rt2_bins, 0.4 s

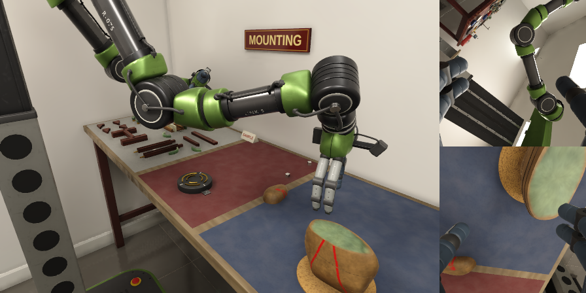R 384 -642 159, -5 -3 -100, -94 -33 6, 92, tips 0 -55 145, 12 54 147, -12 54 147. L 479 18 283, -65 -76 0, 50 -43 76, 91, tips 0 55 145, 12 -54 146, -12 -54 146. Base. Camera -94 -930 480, 53 76 -38, 81 -59 -4

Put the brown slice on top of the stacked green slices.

0 153 170 127 132 125 186 69 128 128 128 128 128 128 128 128 128 128 128 128 128 128 128 69 128 128 128 128 128 128 128 128 128 128 128 128
